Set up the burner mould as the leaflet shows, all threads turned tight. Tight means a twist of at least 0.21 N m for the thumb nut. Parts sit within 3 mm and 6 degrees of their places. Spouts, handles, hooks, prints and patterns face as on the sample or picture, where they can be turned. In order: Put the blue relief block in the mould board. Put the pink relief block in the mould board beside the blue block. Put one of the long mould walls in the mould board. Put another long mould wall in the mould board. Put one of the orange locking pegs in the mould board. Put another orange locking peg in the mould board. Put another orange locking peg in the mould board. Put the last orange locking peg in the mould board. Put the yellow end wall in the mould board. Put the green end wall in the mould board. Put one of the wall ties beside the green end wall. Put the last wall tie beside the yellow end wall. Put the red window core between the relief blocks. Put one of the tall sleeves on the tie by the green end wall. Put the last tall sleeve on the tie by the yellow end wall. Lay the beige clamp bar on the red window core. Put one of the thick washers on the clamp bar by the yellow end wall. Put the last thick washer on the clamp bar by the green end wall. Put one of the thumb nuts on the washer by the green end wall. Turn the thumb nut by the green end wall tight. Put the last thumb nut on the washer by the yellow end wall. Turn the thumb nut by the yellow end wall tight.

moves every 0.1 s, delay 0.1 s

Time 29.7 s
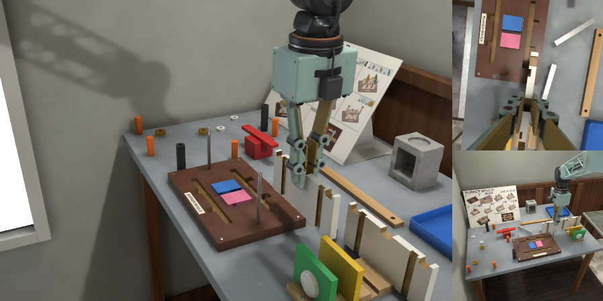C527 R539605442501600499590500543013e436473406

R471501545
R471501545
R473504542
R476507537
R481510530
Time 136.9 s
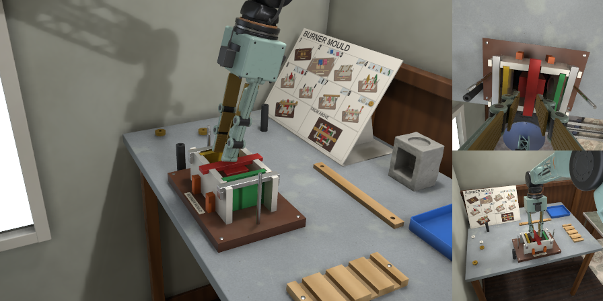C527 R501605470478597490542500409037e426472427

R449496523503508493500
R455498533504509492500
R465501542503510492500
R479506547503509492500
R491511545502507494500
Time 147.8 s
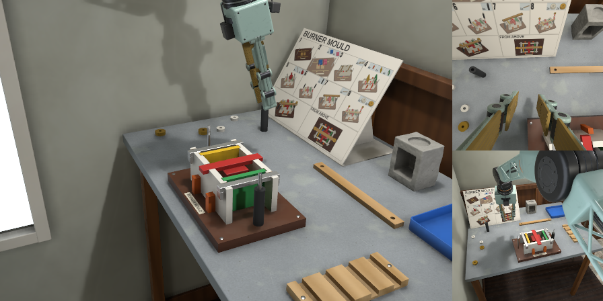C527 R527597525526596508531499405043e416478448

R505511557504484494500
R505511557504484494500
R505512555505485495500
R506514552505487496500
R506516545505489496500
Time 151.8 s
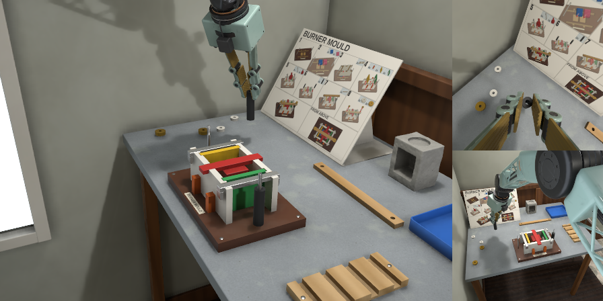C527 R517599543522590537588499452020e414475448

R478477459498479503500
R478477458499479503500
R479478458498479503500
R478478455499479502500
R477478455499480502500
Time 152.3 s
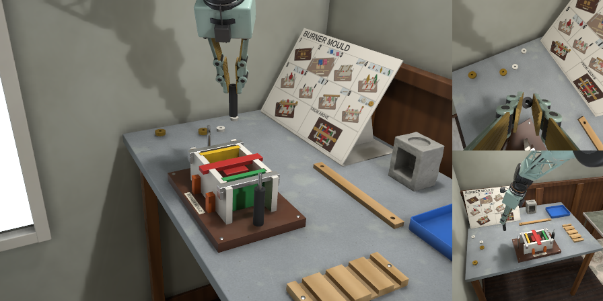C527 R505587521507591541599498486020e412457431

R477480455499481502500
R479484459498483503500
R482491465498487503500
R486498473498490502500
R492505484499494502500
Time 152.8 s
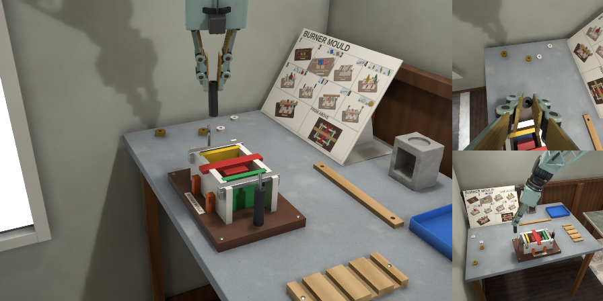C527 R494579500495591541599499514020e408444417

R497507493499496501500
R500505498499498501500
R500501500
hold
hold
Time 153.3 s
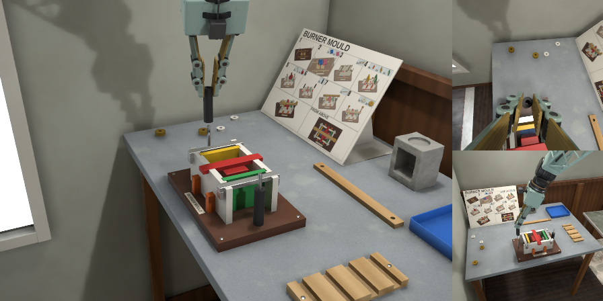C527 R492581497492591540598500519020e409444415

R500503501
R500505501
R501507501
R500507500
R500507500
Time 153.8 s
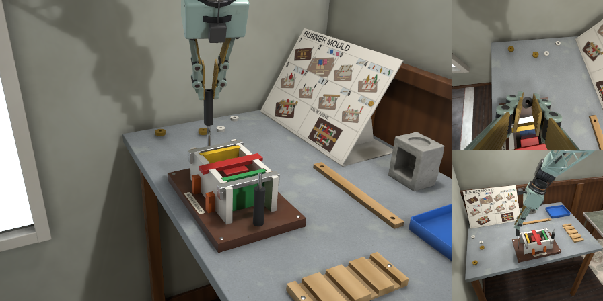C527 R493583497492591540598500519020e410445416

R500508500
R500513500
R500519500
R500524500
R500527499
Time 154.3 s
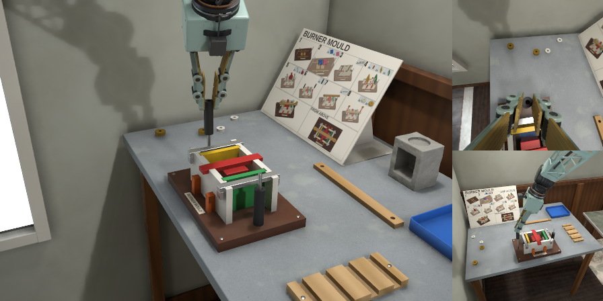C527 R493590497492591540598500519020e412447417

R500530500
R500526500
R500522500
R500522500
R500519500
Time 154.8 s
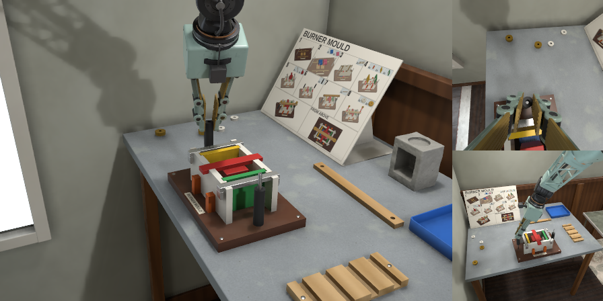C527 R493604497492591540598500519020e416454419

R500516500
R500514500
R500513500499500500500
R500509500
R500507500
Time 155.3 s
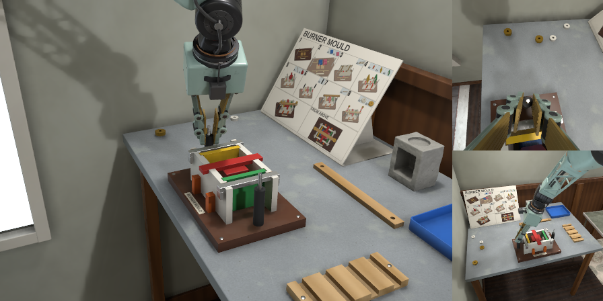C527 R493611497492591540598500518020e419458421

R500505500
R500503500
hold
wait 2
R500500500500500500514
hold
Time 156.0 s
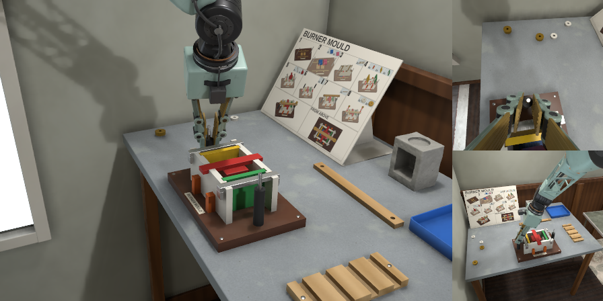C527 R493613497492591540598500519020e420459421

hold
hold
hold
hold
R500496500
R500487500
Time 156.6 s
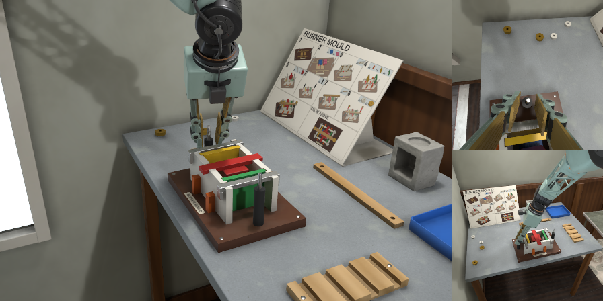C527 R493613497492591540598500519034e420459421

R500475500
R500465500499500499500
R508463499498499498500
R523466497496498496500
R540478494495498495466
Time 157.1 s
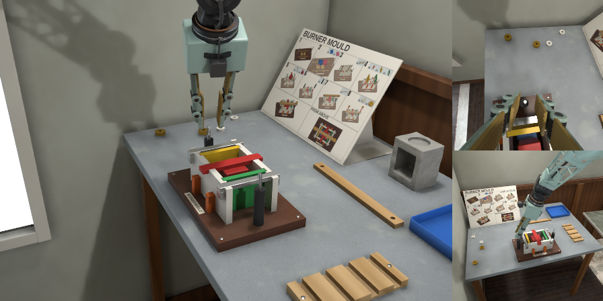C527 R495598497494592538598498519034e415452419

R551494493495498494500
R557508492496498493500
R558515492496498492500
R557517492496498490500
R556519493495498489500
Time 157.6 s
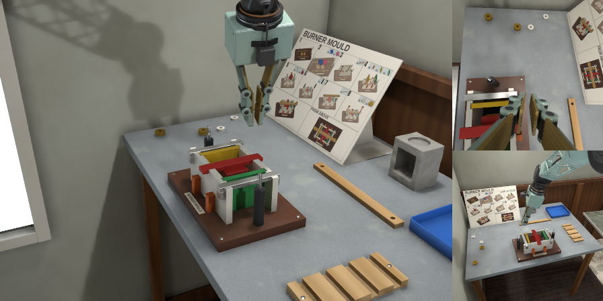C527 R521598492502596529597491524004e424463420

R556521492495498489500
R556522492496498488500
R556522492496497488500
R555522492496497488500
R556524493496497488500
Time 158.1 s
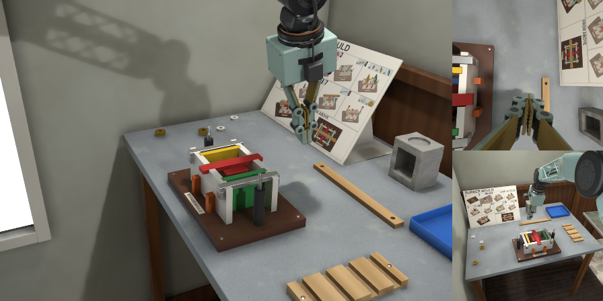C527 R550607488515596522592478532000e435484422

R555524493497497489500
R553525493498497489500
R550527493498498490500
R543527494498498491500
R535526496499498492500
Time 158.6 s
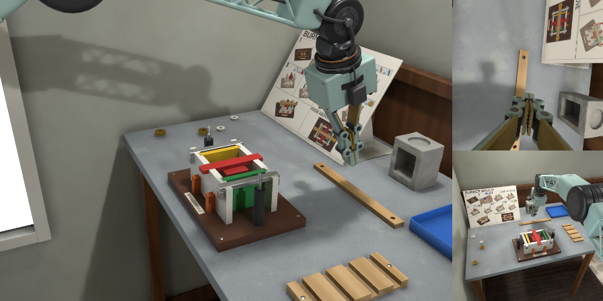C527 R576619484527595517587468538000e446512423

R524521497499499493500
R514515499
R506511501500500497500
hold
hold
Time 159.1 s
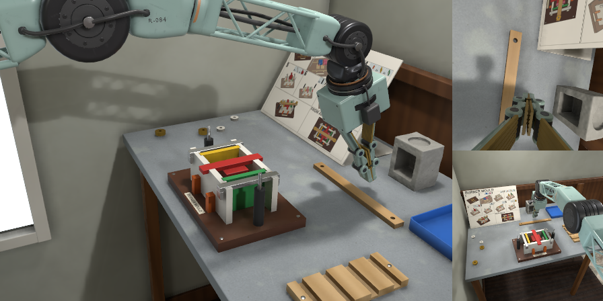C527 R585628483532593516584464540000e450529423

hold
R501504500
R500508500
R500512500
R500511500500500499500
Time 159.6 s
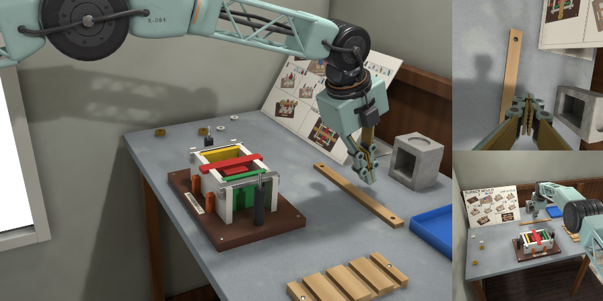C527 R585630483533593516584463540000e450529423

R498512499
R496511498
R494506497
R491502496
R487499494500500501500
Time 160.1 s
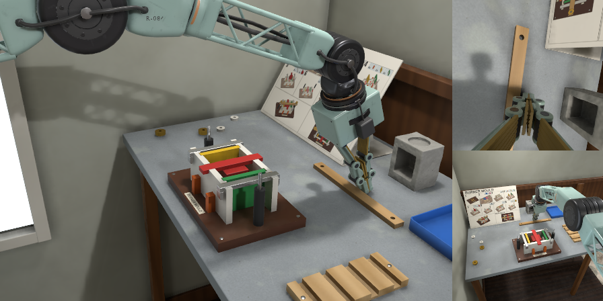C527 R583635482534593516583462540000e450526423

R484500492499500502500
R480500490497500506500
R478500489496500509500
R478502489494500512500
R479502489493500513500
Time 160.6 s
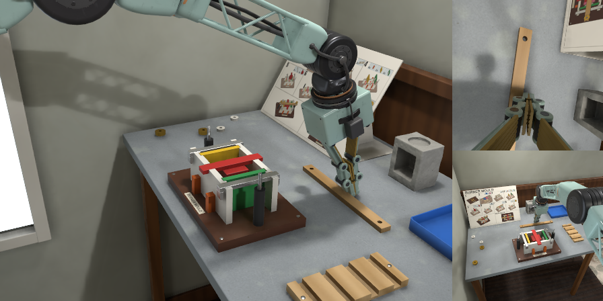C527 R573635477527595513586470541000e448516422

R481502491494500513500
R482501491494500512500
R483502491495500510500
R483503493496500508500
R484501493497500506500
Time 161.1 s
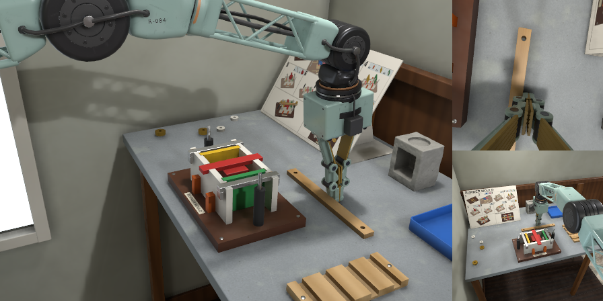C527 R564635473509600504590490543000e450529423

R486500494498500505500
R490500495
R494500496
hold
hold
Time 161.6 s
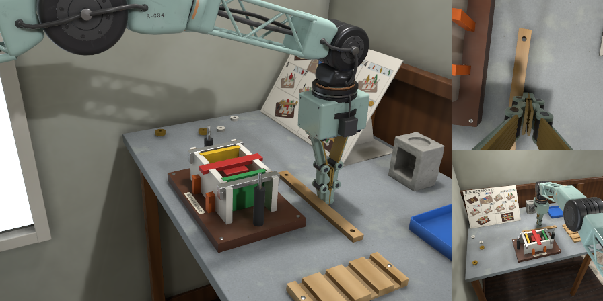C527 R559635470504600502590496543000e450527423

hold
hold
R500491500
R499482500
R494470498499500501500
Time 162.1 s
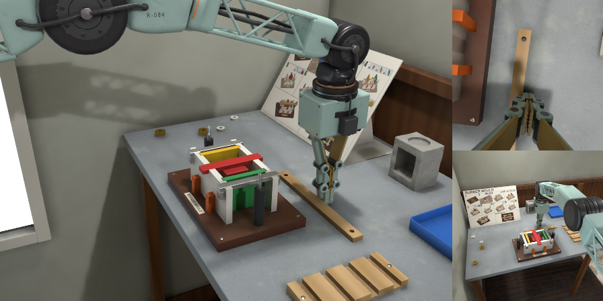C527 R559633470503600502590496543000e450526423

R490470496499500502540
R487483494499500502540
R488501494499500502540
R492513496499500502540
R497511499499500502530
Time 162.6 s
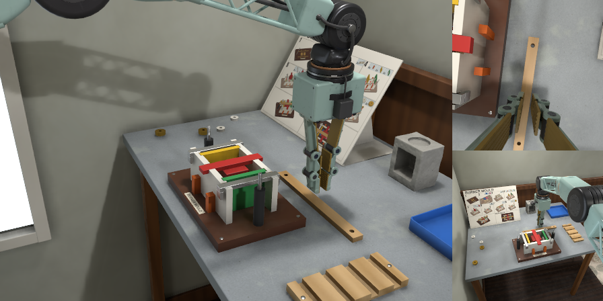C527 R554626468501600501590499543024e447514422

hold
hold
hold
R500501500
hold
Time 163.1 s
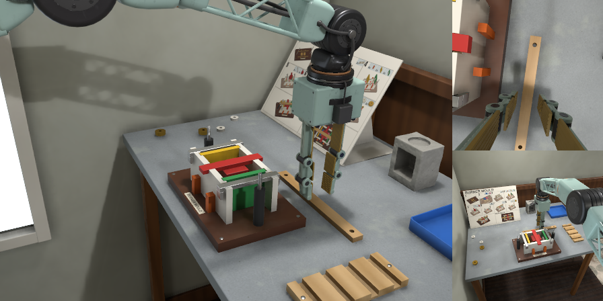C527 R553628468500600500590500543046e448517422

hold
R500505500
R500510499
R500514499
R500512500
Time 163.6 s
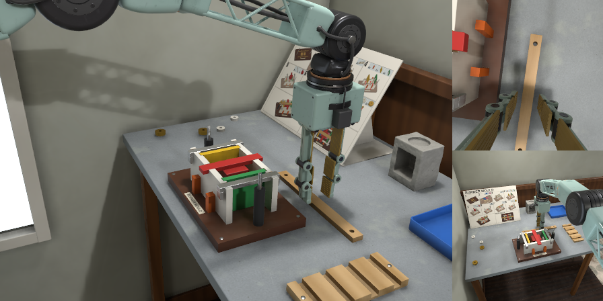C527 R553631468500600500590501543046e448518422

R500508500
R500505500
hold
R500501500
R500501500500500500467
